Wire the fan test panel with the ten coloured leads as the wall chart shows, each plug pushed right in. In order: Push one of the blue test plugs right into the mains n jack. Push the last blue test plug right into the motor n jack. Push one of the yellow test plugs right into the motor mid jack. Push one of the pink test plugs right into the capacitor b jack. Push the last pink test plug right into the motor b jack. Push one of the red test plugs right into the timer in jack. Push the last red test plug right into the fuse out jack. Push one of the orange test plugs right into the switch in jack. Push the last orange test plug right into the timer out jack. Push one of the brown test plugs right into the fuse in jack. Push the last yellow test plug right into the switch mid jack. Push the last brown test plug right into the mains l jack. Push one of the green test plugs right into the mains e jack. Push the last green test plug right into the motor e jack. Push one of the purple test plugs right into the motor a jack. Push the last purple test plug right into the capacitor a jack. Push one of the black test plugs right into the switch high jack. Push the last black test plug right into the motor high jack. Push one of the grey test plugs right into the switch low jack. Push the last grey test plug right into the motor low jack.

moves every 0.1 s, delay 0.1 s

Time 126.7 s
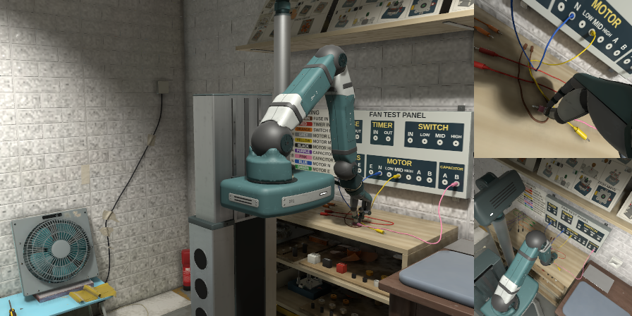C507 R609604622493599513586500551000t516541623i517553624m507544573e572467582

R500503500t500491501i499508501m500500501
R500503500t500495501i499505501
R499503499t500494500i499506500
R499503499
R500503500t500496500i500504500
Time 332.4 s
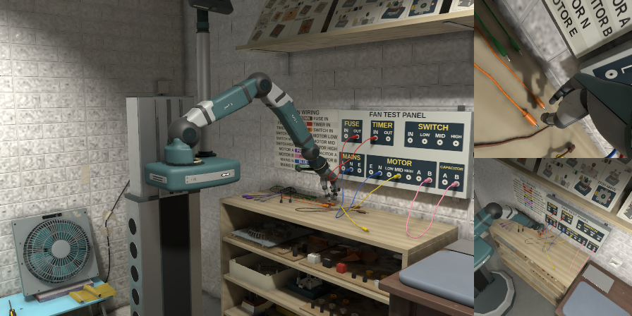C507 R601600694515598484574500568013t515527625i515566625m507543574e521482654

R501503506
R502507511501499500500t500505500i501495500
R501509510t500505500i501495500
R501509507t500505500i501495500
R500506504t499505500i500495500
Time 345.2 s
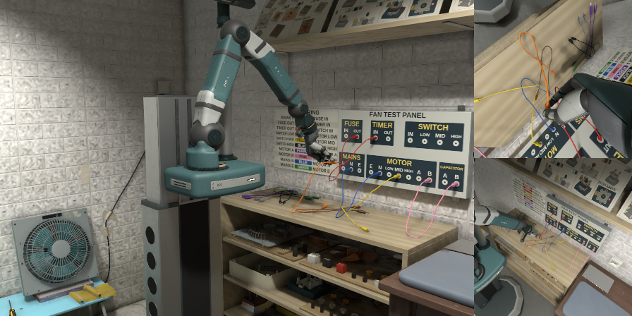C507 R589553648579557477479560577001t516536624i516559626m506545563e499443609

R514495497504496482500
R515496496503496481500t500507498i501493498
R516496496502497481500
R516495497502497481500t501508497i501491497
R515496497502498481500t501510496i501490496
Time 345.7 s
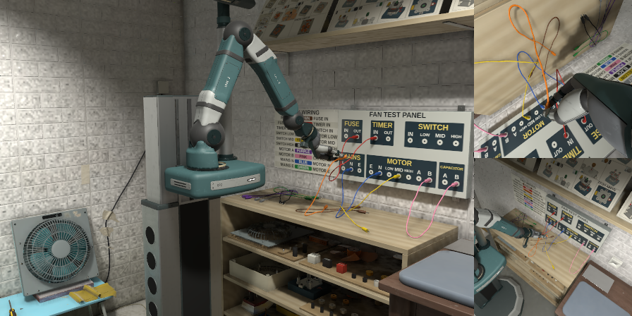C507 R597549647595528486495560580000t515536624i516559626m506545563e502444609

R516495497502498481500t501511496i501489496
R517495496501499481500t501513496i502488496
R519493494500500481500t501511496i502490496m500501499
R521491490500501482500t501512496i502488496
R525485483500504485500t502514495i502486495
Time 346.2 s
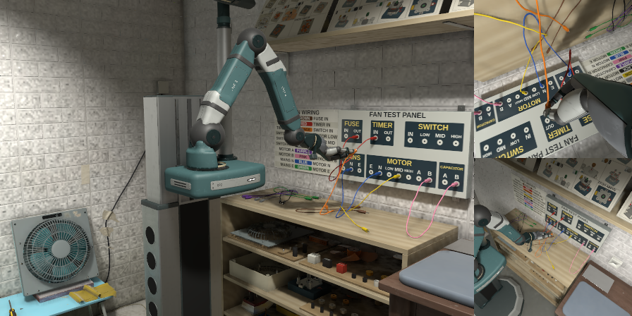C507 R607545644599494488513557581000t515537624i516558625m506545563e513449613

R529479475500506489500
R531475469501508494500t501509497i501491497
R531473466502509499500t501508498i501493498
R531473466503509501500t501506498i501494498
R531474468504508502500t501508498i501492498
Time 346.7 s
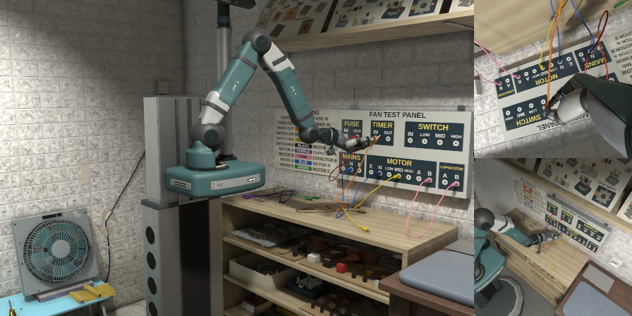C507 R623532629595482475531553579001t515536624i516558625m506545562e517450608

R527479476498506506500t501510497i501491497
R521486485491502509500t501511496i502489496
R513492494488499510500t501513495i502488495
R507497500486497511500t501511496i502489496
R504500504485495511500t501506498i501494498
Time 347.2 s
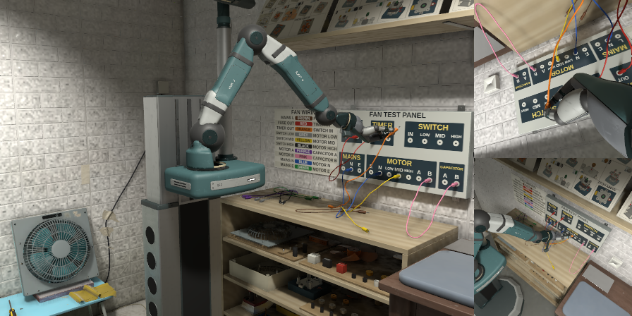C507 R634525621596491472527566571000t515537624i516558625m506545562e514448604

R502501506486494510500
R502501507487494510500i501495499
R504502507486493510500m500499501
R506503508486492510500
R507503510487492510500i501493498
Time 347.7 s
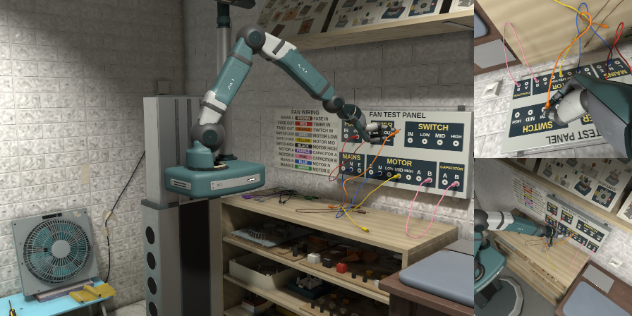C507 R636526625599504485505585552001t515536624i516559626m506545563e513448604

R510503512488491509500
R515503515488490509500t500506498i500494498
R522505519488490509500
R527507522489490509500m500500501
R525509521492492507500
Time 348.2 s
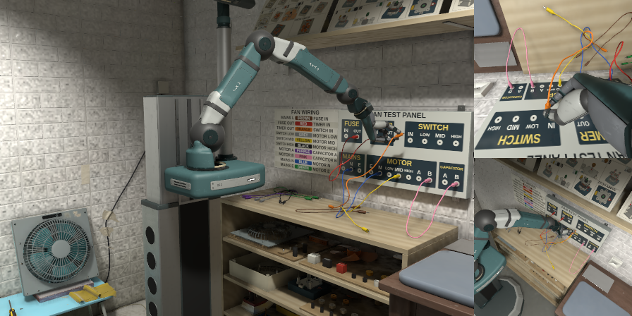C507 R645529633598520500481594530000t515536624i516559626m506544563e520452607

R520510517495494505500
R512510511497496502500
R506508505
R501504502
hold
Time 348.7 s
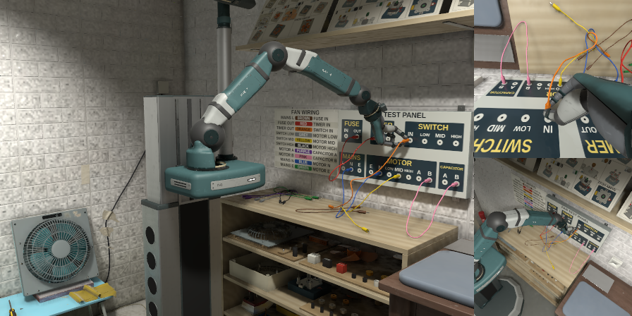C507 R653534640596526506473594521000t515536624i516559626m506544564e531460611

hold
hold
hold
R502499501496497505500
R503497502492494509500t501505499
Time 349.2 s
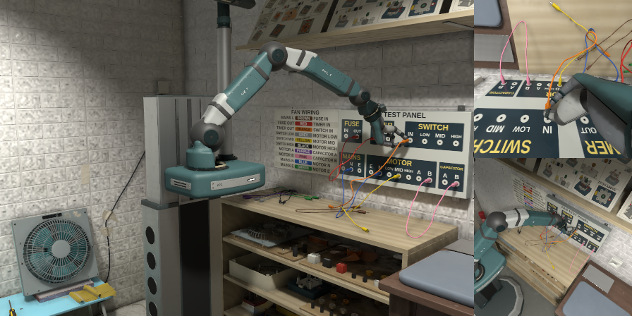C507 R653534640596527507473594520000t515536624i516559626m506544564e531461611

R503498501494495506500
R501500500498498502500m500500501
R500499500i501495499
R502499501
R503500502
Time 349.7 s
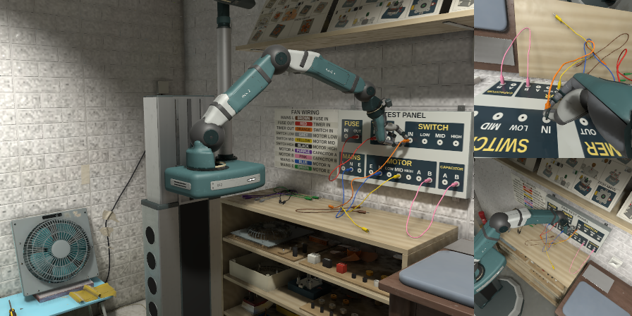C507 R654534641593534510464593512000t516536624i516559626m506544565e533463612

R502500502
R501500502
R501500501
hold
R501500500
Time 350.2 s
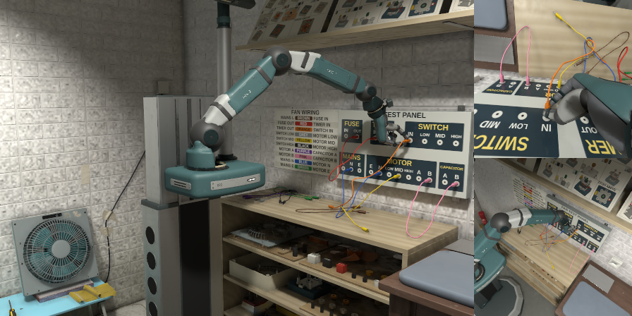C507 R655534642593534510464593512000t516536624i516559626m506544565e534464613

hold
Rt500504499m500500501
hold
R501499501
hold
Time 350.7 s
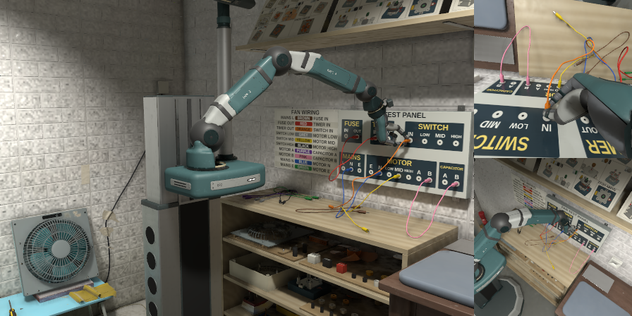C507 R655534642593534510465593512000t516536624i516559626m506544566e534464613

R502500502t500505498i501494498
Rt500506498i501493498m500500499
Rt500507498i501492497m500500498
Rt500508498i501491497
Rt500509497i502490496
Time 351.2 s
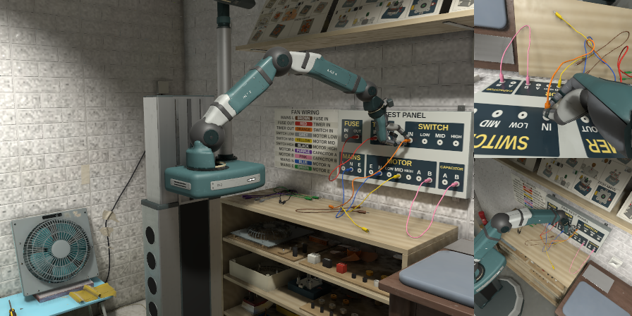C507 R655534642593534510464593512000t516536624i516558626m506544564e535465613

Rt500511496i502489496m500501499
hold
R501500501
hold
Rt500512496i501487496
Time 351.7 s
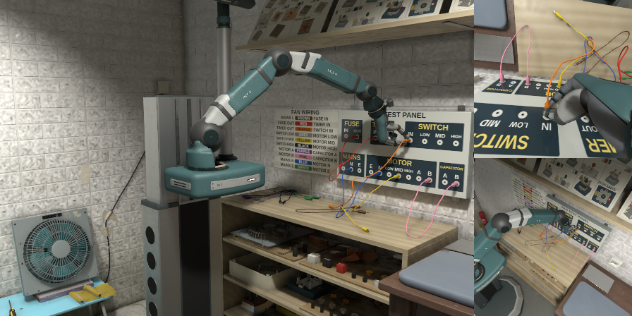C507 R655534642593534510464593513000t516537624i517558625m506545563e535465613

R502500501t500513495i501486495
Ri502486495
R502500502
R503500502500499500500
Rt500512496
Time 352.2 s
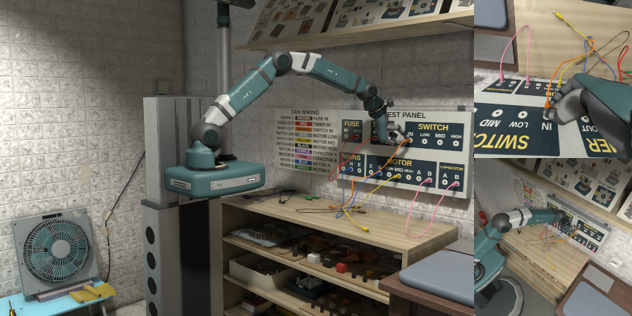C507 R656534643593535510464593512000t516537623i516558625m506545563e535465613

R502500502
hold
hold
hold
R501500502
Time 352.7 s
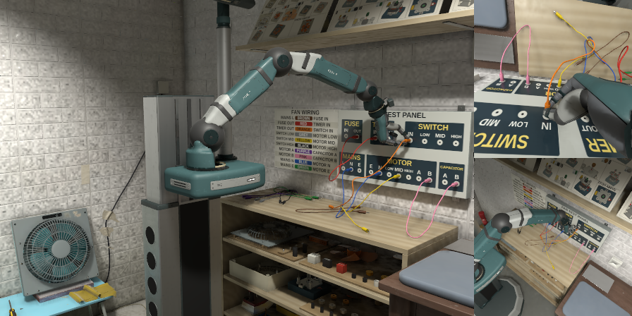C507 R656534643593535511464593512000t516537623i516558625m506545563e535465613

R501500503
R501501503
R502502502
R503502501
R503500500
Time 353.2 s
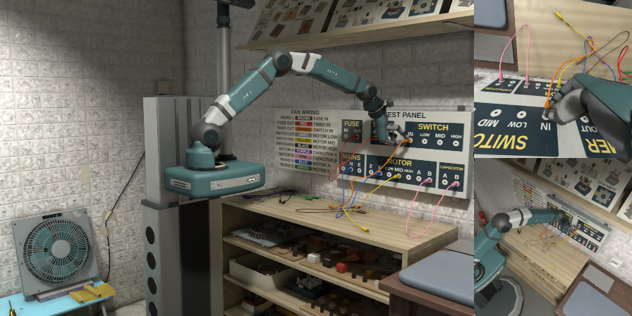C507 R655534643593535511464593512000t516537623i516558625m506545563e535465613

R503499500
R502498501
R501498502
R500498502
R501500502
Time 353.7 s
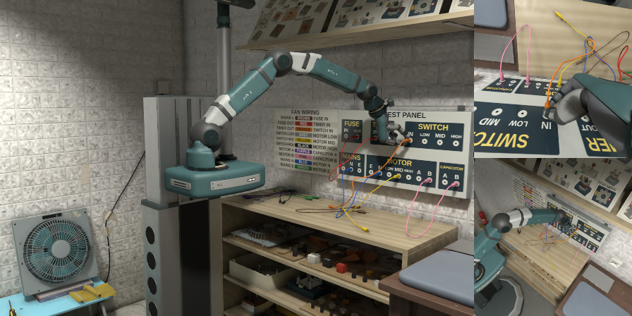C507 R656534643593535511464593512000t516537623i516558625m506545563e535465613

R501501501
hold
hold
hold
R502500501
R502500502t499513495i502485494
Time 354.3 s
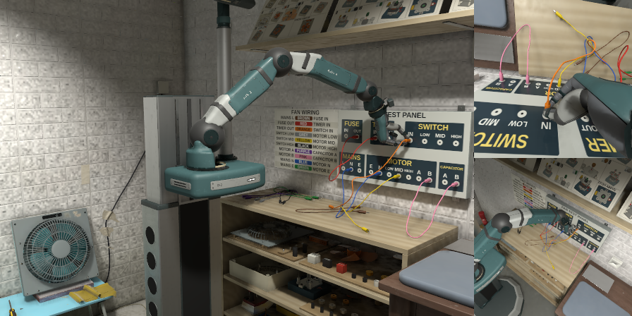C507 R656534643593535511464593512000t516537623i516558625m506545563e535465613

R502500502
R502500502
hold
hold
hold
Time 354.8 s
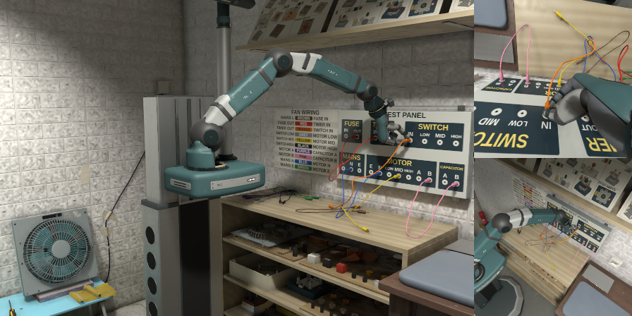C507 R656534643593535511464593512000t516537623i516558625m506545563e536466613

hold
hold
hold
R500500500500500500500
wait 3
R501500501t500512496i502487495
Rt500505498i501494498
Rt500499500i500501500
Rt500497500i500502500
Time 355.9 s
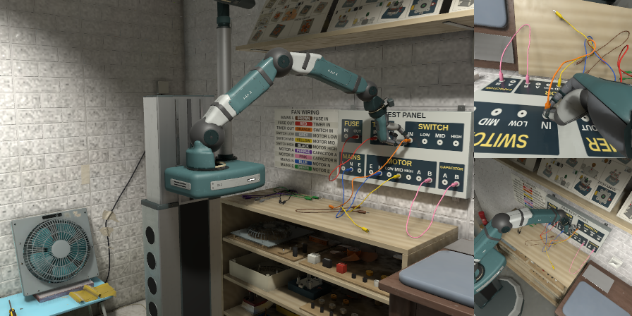C507 R656534643593535511464593512000t515536623i516558625m506545563e535465613

Rt500497500i500503500
hold
Rt500499500
R500501500501501498500
R500502500503502495500
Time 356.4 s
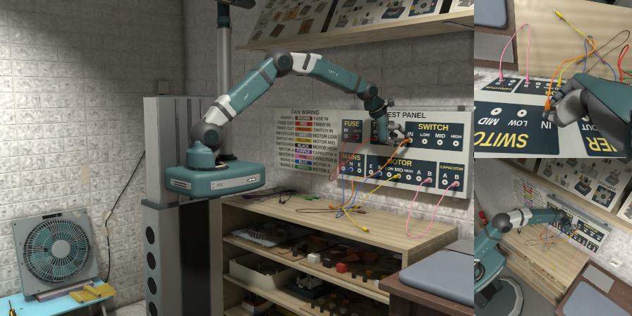C507 R656534643593534511465593512005t515533623i516561625m506545563e536466613

R500502499504503493500m500500501
R499502498505503492500t500499501i500501500m500498504
R499502498505503492500t500498501m500497505
R499502499504502493500m500499506
R499501499503501496500i499500500
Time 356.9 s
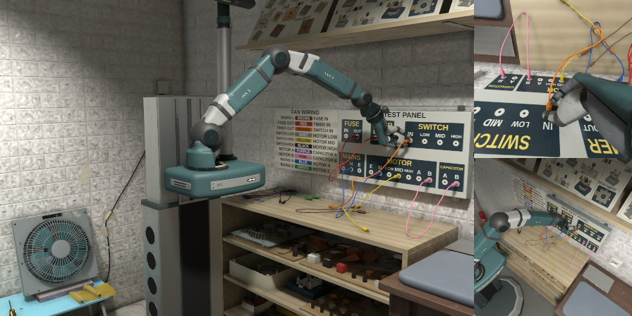C507 R656535643597521508478595521005t515532624i516562625m506543567e533463613

Rt500499500m500501504
Rm500500504
R500500500500500500500t500502500i500498500m500500504
Rt500505500i501495500
Ri501495500
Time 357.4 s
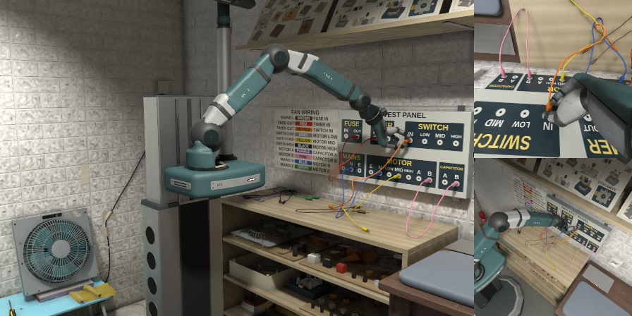C507 R656535643598518507480595523005t515532624i515562626m507543574e532462612

Rt500504500i501495500
Rt500502499i500497499
Rt501514495i502486494m500500498
Rt502524490i504476489m500500497
Rt504529487i506472486m500500497
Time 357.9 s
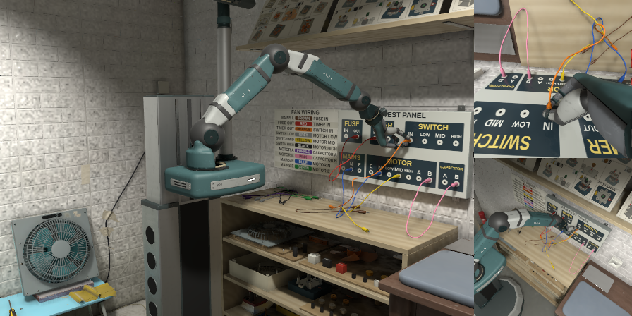C507 R656535643598518507480595523000t515536624i516557625m507544573e532462612

Rm500500497
R500499500t504528487m500500497
R502498502m500500497
R503498503m500500497
R504498505
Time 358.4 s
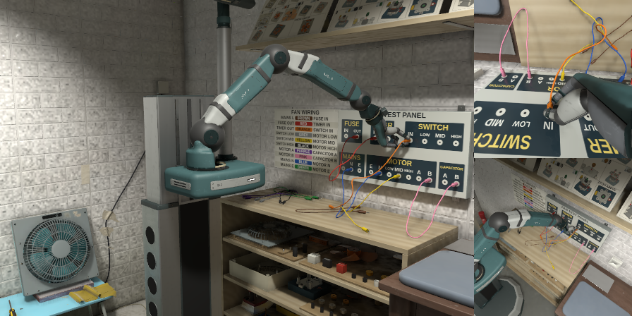C507 R657535643598519507480595523000t515537623i516557625m507544569e533463613

R506498506m500500497
R507498507500499499500
R508498508m500500497
R509497508
R509498508
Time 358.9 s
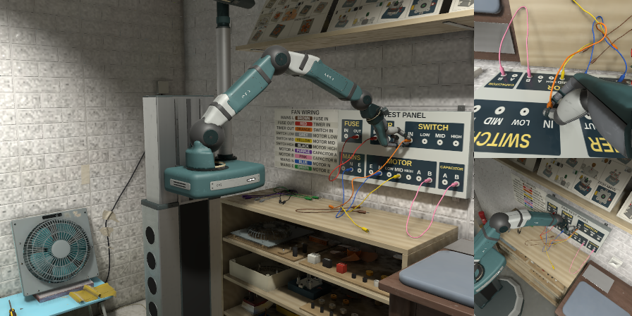C507 R658535644598519508480595523000t517537623i516557625m507544565e534464613

Rm500501498
R505497506
hold
Rt501525489i505475488
R502498503t500512496i502488496
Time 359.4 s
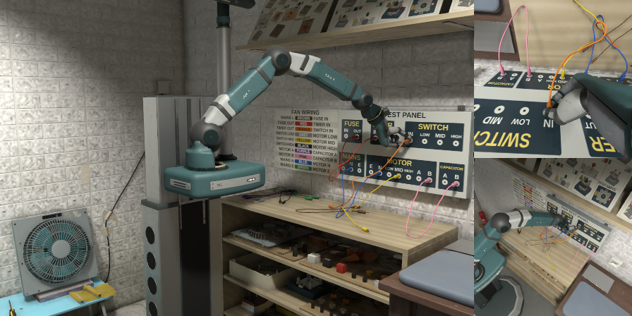C507 R658535644598519508480595523000t517537623i516557625m507545563e534464613

R498499499500500499500t500499500i500501500
R498499499t500497500i500502500
R498499499t500501500i500499500
R492498500t500500499i500500499
R484496500t500495500i499504500m500500501
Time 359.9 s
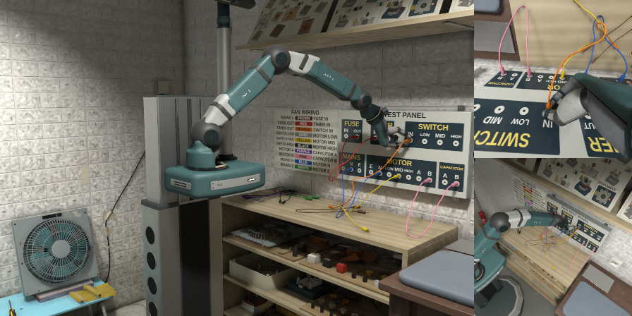C507 R657534644598518508480595523003t517535624i516560626m507545563e533463613

R475494498502501500500t499492500i499507499m500498504
R468494493504503501500i499506500m500499507
R468495491507507502500m500499505
R474496492510510502500t499499501
R480496494512512502500m499500502
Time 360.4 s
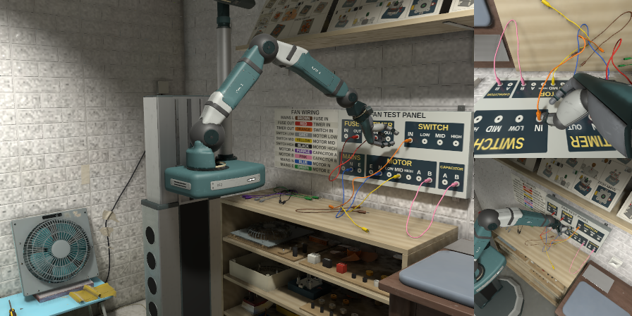C507 R643532641598519503481593532012t516527624i515566625m507543569e523455610

R483497494513512502500
R484497494512512503500m500500502
R485496494513512503500m500500502
R486496494513512503500m500500502
R486496494513512502500m500500502
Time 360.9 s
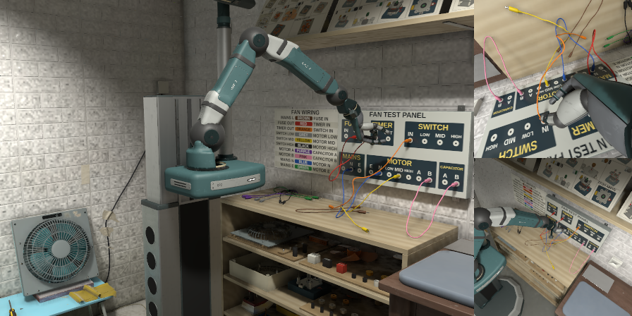C507 R634530637596524485488582557012t515527625i515567625m506543571e515449608

R486496495513512502500m500500502
R485497495513512503500m500500502
R485497496513512503500m500501502
R486497497513512503500
R486499499513511504500
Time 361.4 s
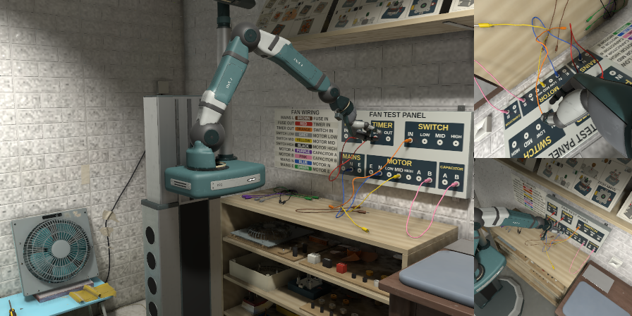C507 R626529634589534471500565576012t515527625i515567625m507543574e508446606

R485499500513511504500
R484499501513511505500
R483499503513511505500
R483501505513511506500
R483502507513510506500
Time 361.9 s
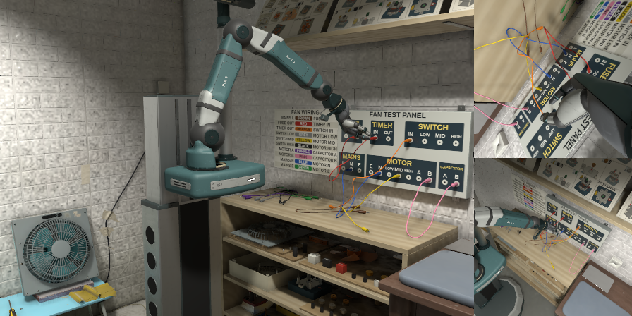C507 R617529634579550463513545589013t515527625i515567625m507544574e502443604

R482503510512510507500
R481503513513510508500
R480505515513510508500
R480505516512510509500
R479505515512511509500
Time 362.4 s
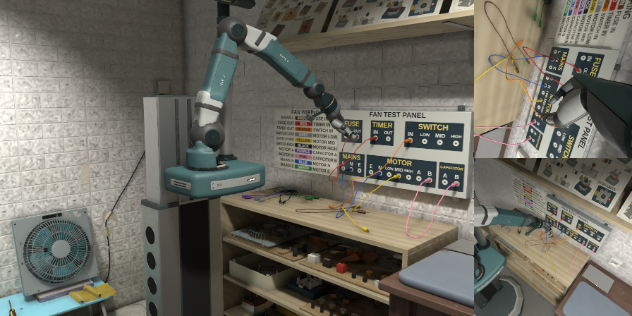C507 R606532640563568463526526593013t515527625i515567625m507544574e497442604

R479505515512511509500
R480506516512511509500
R481506517511511509500
R481508517511511509500
R481509518511511509500
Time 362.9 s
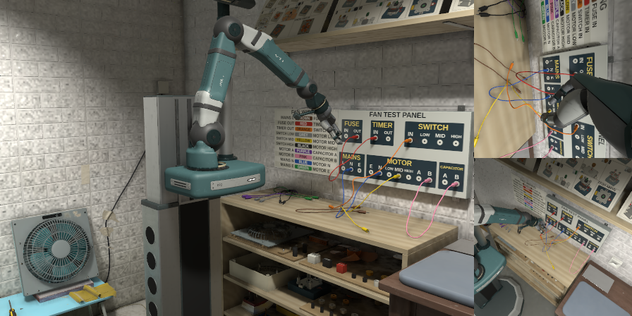C507 R595536649543585469543511590013t515527625i515567625m507544574e494441604

R482510520511511508500
R483512521511511508500
R484514523512511508500
R485517525512512508500
R485519527512512508500
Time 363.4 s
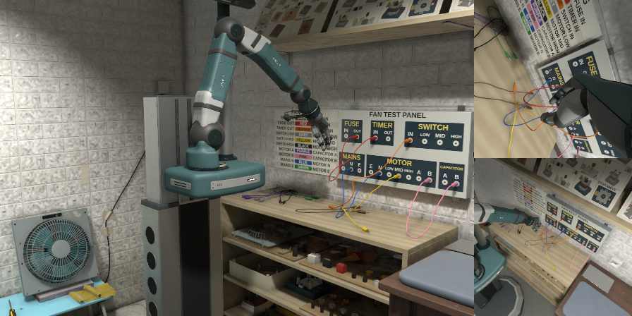C507 R585543660524595481560501580013t515527625i515567625m507544574e495442607

R485519528512511508500
R485520528512511508500
R485520528512512508500
R487521527512512508500
R490522525511512508500
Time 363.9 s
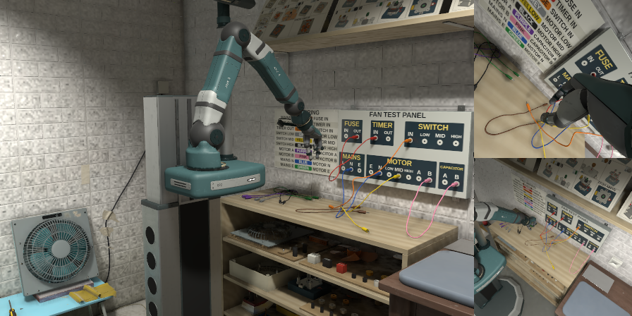C507 R577554675507600500577495564013t515527625i515567625m507544574e500444613

R495525522511512508500
R500527520511512507500
R506531518511513507500
R511534516510514506500
R515537514510514506500
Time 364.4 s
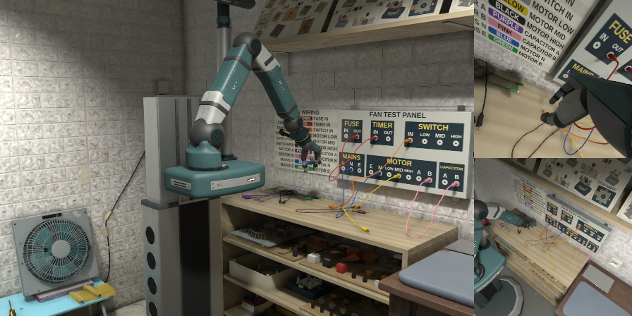C507 R577569687495598520590496543013t515527625i515567625m507544574e510451623

R517538513510514506500
R515534511509512505500
R513528509508510504500
R508518505506507502500
hold
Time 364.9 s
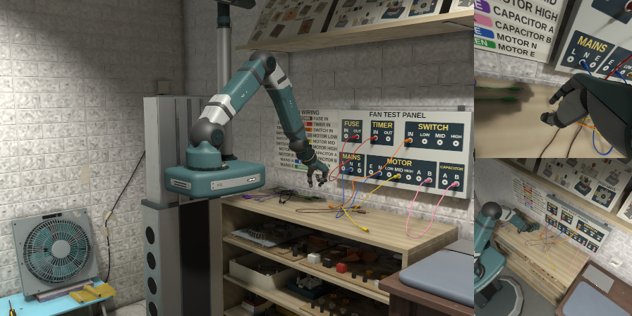C507 R584586694491593537598500522013t515527625i515567625m507544574e523464634

R501500499
hold
hold
hold
R505505494500501500500
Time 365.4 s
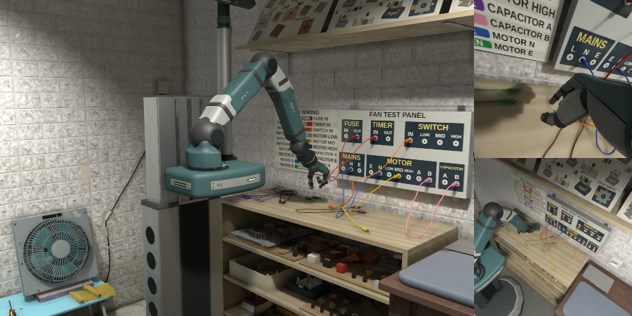C507 R585587694492592538598500521013t515527625i515567625m507544574e524466635

R511510489500503500500
R516515484500505500500
R519518481500505500500
R519519479500506500500
R518518480500505500500
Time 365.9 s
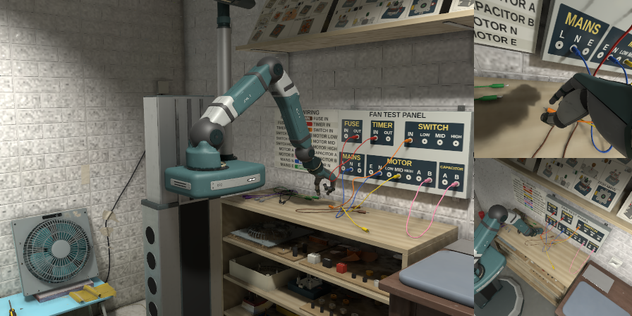C507 R592594687495592539599500514013t515527625i515567625m507544574e530470634

R515514485500504500500
R511510488500503500500
hold
R502501497
hold
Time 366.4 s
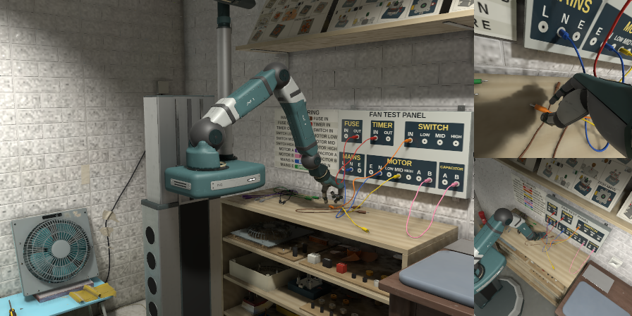C507 R597600681496592539600500508013t515527625i515567625m507544574e535475633

hold
hold
R503506506501500500500
R506513511
R504517509
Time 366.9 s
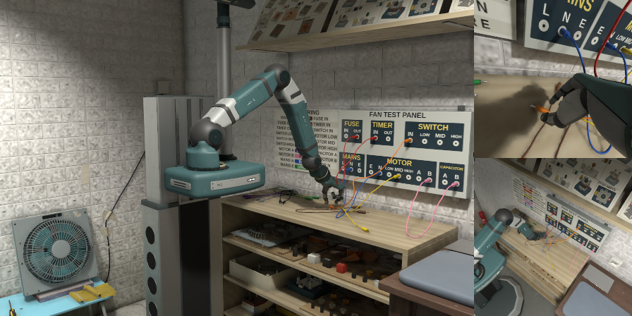C507 R599602683497592540600500508013t515527625i515567625m507544574e536476633

R501515504
R500508501
hold
R500502500
hold
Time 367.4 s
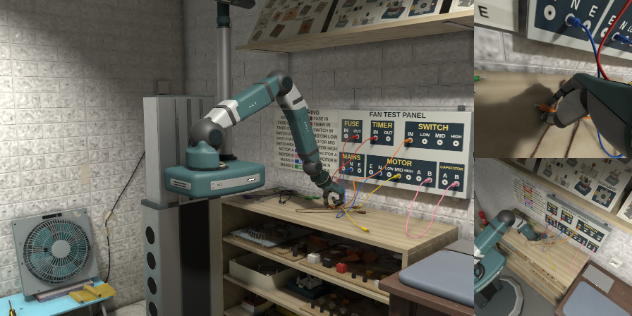C507 R599606685496592540600500508013t516527625i515567625m507544574e538481636

Rt499506499i500497500
Rt499506500
Ri500496501
Rt499505500i500496501
Rt499507499i500495500
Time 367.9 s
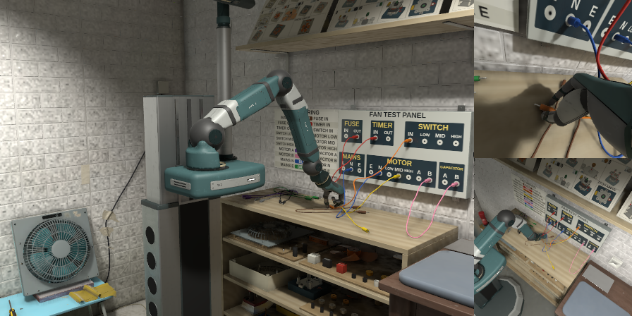C507 R599606685496592540600501508008t516530625i515564626m507544574e538481636

Rt499507499i501493499
Rt499506499i501493499
Rt499502500i500497500
Rt499504499i500496499m500500499
Rt500509497i502492497m500500497
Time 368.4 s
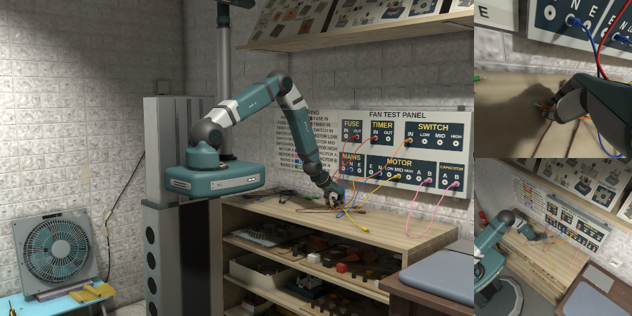C507 R599606685496592540600500508001t516535625i516558626m507544574e538481636

R500502500501500500500t500510496i502491496
R500502503505504500500t500511497i502491497m500500497
R499502507509507500500m500500497
R499502509512508500500m500500497
R499502510513508500500i501489497m500500497
